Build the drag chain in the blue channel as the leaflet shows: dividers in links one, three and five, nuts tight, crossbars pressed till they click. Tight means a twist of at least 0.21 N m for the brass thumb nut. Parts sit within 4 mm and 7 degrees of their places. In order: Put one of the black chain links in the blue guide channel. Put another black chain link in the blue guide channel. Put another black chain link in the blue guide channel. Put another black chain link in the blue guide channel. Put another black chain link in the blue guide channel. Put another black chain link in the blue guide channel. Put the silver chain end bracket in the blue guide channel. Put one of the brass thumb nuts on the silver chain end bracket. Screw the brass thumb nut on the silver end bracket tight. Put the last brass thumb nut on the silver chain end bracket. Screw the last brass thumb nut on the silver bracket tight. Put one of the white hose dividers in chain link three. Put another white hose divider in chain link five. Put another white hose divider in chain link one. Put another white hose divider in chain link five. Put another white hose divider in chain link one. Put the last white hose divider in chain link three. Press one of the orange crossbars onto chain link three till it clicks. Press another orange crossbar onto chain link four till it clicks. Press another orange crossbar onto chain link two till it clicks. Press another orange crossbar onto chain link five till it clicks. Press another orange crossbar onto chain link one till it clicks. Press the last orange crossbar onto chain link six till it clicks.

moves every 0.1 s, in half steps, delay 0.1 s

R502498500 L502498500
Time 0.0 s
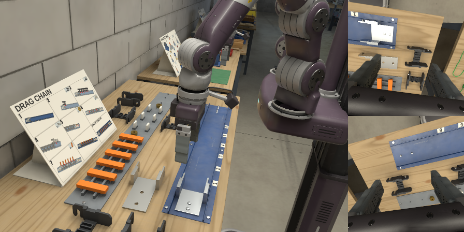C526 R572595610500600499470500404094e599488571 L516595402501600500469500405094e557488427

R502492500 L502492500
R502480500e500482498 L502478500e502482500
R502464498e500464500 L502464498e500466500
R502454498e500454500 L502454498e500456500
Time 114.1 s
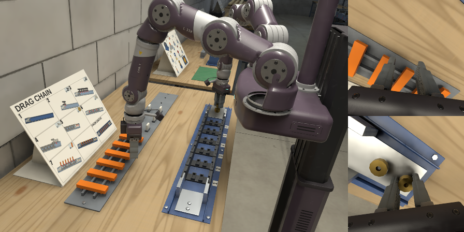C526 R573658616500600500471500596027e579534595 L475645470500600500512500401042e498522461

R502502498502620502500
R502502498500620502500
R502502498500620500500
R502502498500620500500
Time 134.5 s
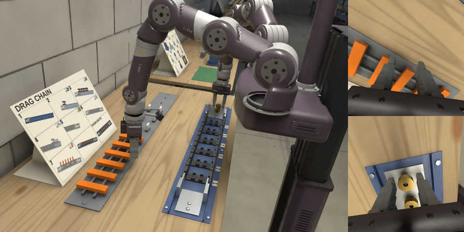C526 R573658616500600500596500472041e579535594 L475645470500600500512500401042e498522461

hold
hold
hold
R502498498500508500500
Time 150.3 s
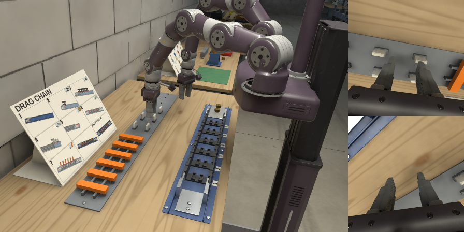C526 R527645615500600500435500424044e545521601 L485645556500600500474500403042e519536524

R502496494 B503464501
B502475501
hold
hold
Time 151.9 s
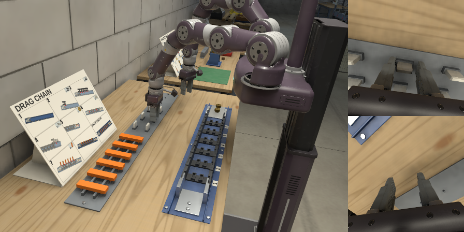C526 R528645626500600500435500424044e547521612 L488657566500600500474500404042e520546535

L502498498500500500460
L500498494500500500473
R500496498
L500496494
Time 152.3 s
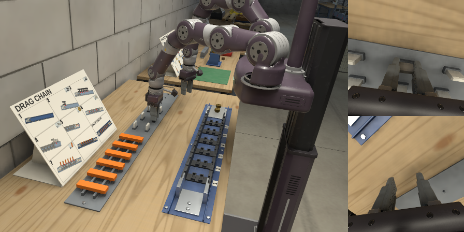C526 R529645626500600500435500424041e547521612 L488657566500600500474500404027e520546535

L500486494
R496498494 L502470494
R474500480500492500500 L509450485
R445504461500484500500 L522438472
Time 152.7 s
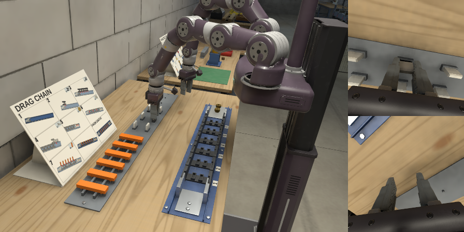C526 R526645624500600500437500422041e545522611 L489651565500600500474500404027e521539535

R422506446500480500500 L540448449
R409506439500476500500 L558464426498500500500
R405506436500474502500 L569480415
R403506434500474502500 L573492412
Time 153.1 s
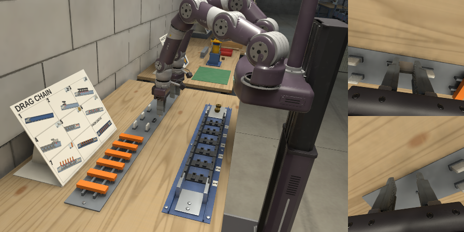C526 R508647612501600500451500413041e536527600 L500643552499600501473500404027e522523531

R405506434500474502500 L573498412
R405506436500474502500 L573500410
R412506443500478502500 L573500412
R424506450500480502500 L573500412
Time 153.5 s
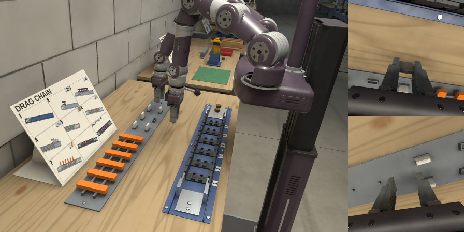C526 R488649599501600500467501406041e528535589 L515643534499600501474500404027e523517528

R445502463500484502500 L573498412
R466500475500490502500 L573498412
R483500489 L573500412
L571504413498500500500
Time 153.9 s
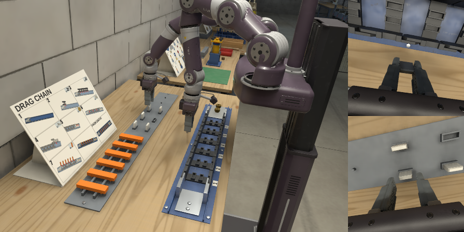C526 R480650594501600501475501403041e526541585 L530643515500600501473501404027e520518523

L562512425
L553522436
R502498498 L531526462
L513524485
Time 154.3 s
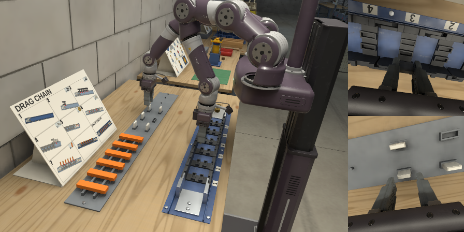C526 R479650594500600500475500403041e526541585 L541647503500600500474500404027e515528519

L502520498
L500516502
L502508500
hold
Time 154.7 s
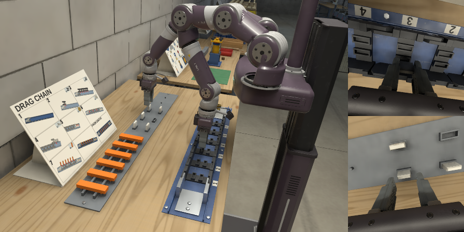C526 R479650594500600500475500403041e526541585 L541651502500600500474500404027e515532520

hold
R506500500 L504506504
R510506503 L505512510
R510518503 L505514508
R506526502 L502514502
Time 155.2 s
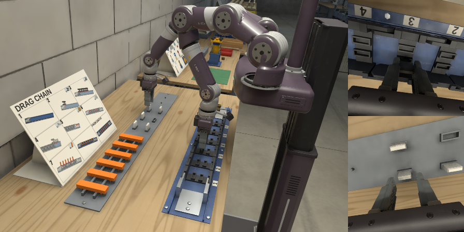C526 R480651594500600500475500403041e526542586 L541653504500600500474500404027e516534522

R502530500 L500514500
R500528498 L502514498
R500518498 L502508498
hold
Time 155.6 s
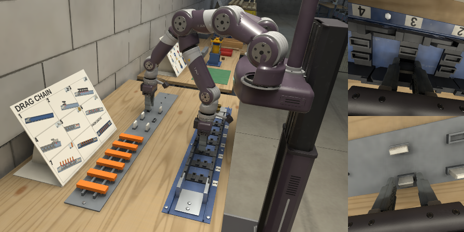C526 R481657594501600500475500403041e526548586 L541656504500600500474500404027e516537522

hold
hold
R502498498500500500460 L502500498500500500515
hold
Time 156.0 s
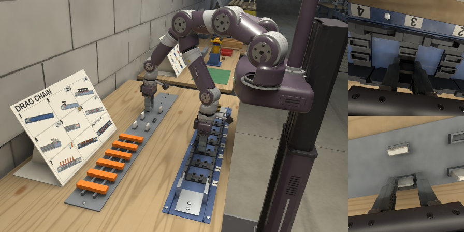C526 R481658594500600500475500403040e526548586 L541656504500600500474500404042e516537522

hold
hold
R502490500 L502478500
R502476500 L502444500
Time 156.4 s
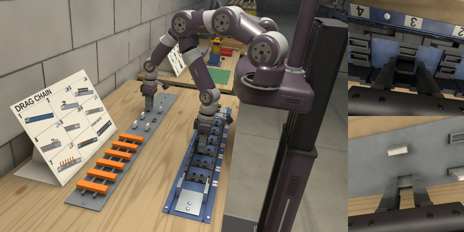C526 R481657594500600500475500403027e526547586 L541654504500600500474500404042e516535522

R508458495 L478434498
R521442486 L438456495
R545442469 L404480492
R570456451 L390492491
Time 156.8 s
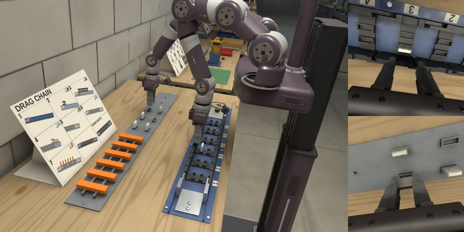C526 R485647591499600501475500403028e527534584 L530645503500600500474500404042e513521512

R589474439 L388496497
R597488436 L387496507
R599498436 L392496523
R600500434498500500500 L398496540
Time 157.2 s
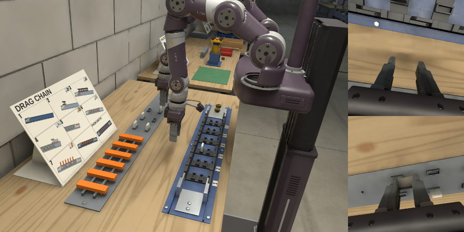C526 R504644579499600501475501403027e532522576 L506645504500600500474500404042e509518504

R600500434 L405498557
R600500434 L414498569
R599500436498498498500 L423498580
R600500434 L433496587
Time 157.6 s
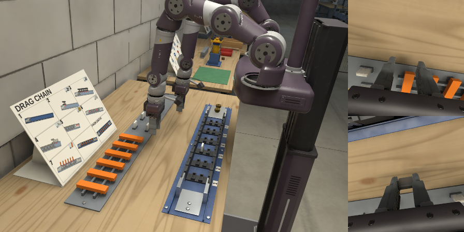C526 R524644565499600500475500403027e537518566 L487645518500600499473499404042e509522510

R602500434 L439498591
R604502434 L440498594
R595506437 L445502588
R585514443 L450508578
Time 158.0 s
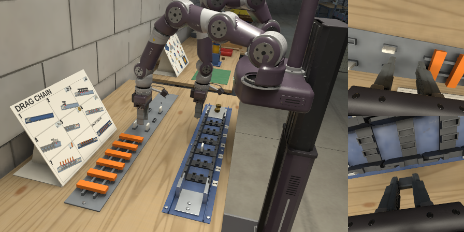C526 R545644552499600501476501403027e543517551 L474645537500600499474499404042e510531518

R561524459 L461516559
R532530480 L477520536504500502500
R510528495 L491516517
R502522500 L498508506
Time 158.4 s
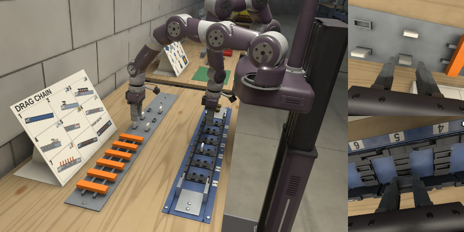C526 R553650547500600501476500403027e545523543 L468649546500600500474500403042e510542521

R502514500
L502498500500500500500
hold
hold
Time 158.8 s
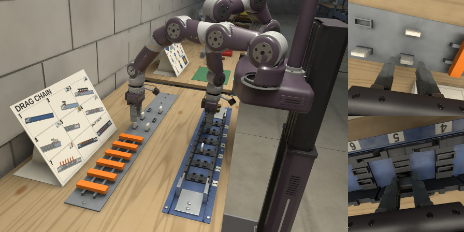C526 R553652547500600500476500403027e544525543 L468649546500600500474500403042e510542521

hold
hold
hold
R502500500
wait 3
R502504506 L502514496
R501510508498502500500 L500530496
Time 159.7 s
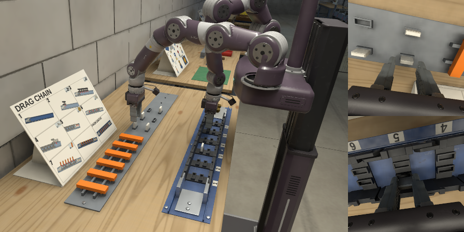C526 R553652547500600500476500403027e544526543 L468649546500600500474500403042e510543521

R502514506 L500538496
R502514502 L500534498
R502514500 L502520498
R502514500
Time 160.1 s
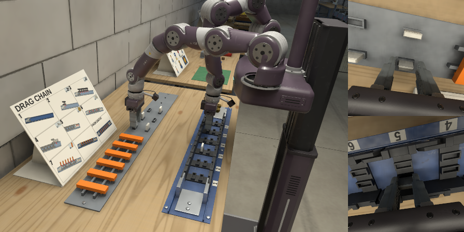C526 R553655548500600499475499403027e543530544 L468657546500600500474500403042e510550521

R502508500 L502498500
R502502500
hold
R502502500500500500500
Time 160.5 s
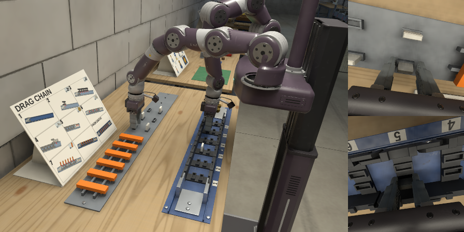C526 R553657548500600500475500403027e542530544 L468657546500600500474500403042e510551521

hold
hold
R502502500500500500515 L502498500500500500460
L502498500500500500460
L502498500500500500473
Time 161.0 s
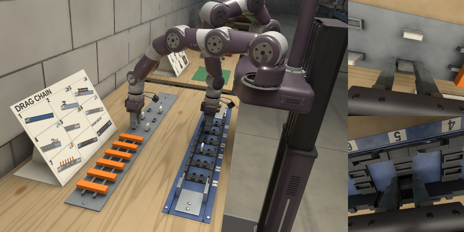C526 R553657548500600500475500403042e542531544 L468657546500600500474500403027e510551521

hold
L502496498
L502484498
L504470498
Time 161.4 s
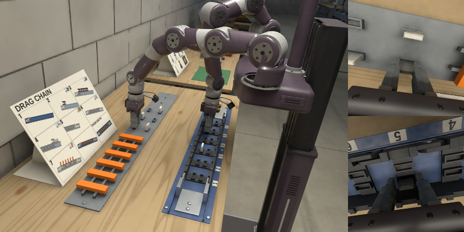C526 R553657548500600500475500403042e542531544 L468657546500600500474500403027e510549521

L509450489
R502492498 L520442474
R502460498 L538448447
R494430502 L556466422
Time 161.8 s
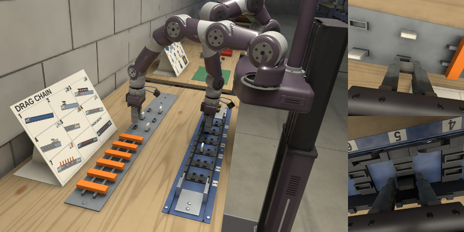C526 R553656548500600500475500403042e543527544 L470647542499600500474500404027e510534519

R459444513 L565480409
R420478526 L566492407
R395496534 L566500407
R391498535 L565502409
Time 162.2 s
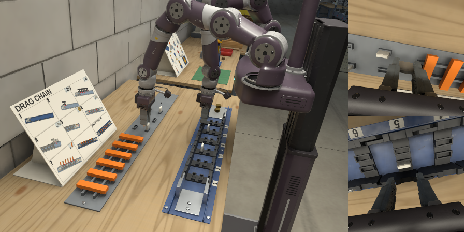C526 R542647551500600499475499403042e540520554 L484644524499600501474501404027e509522510

R393498534 L568500407498500500500
R395498532 L568498405
R393496532 L568500407
R393496536 L570500407
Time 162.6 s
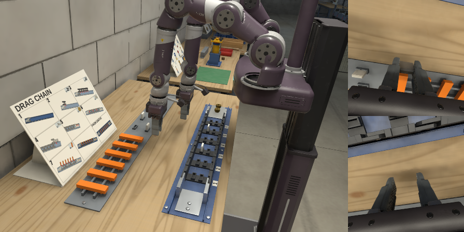C526 R519647558501600499475500403042e534522562 L497644504499600500473500404027e508517500

R395498536502500502500 L567500409
R393500536 L566500407498498500500
R395500534 L566500405
R397498534 L570500405
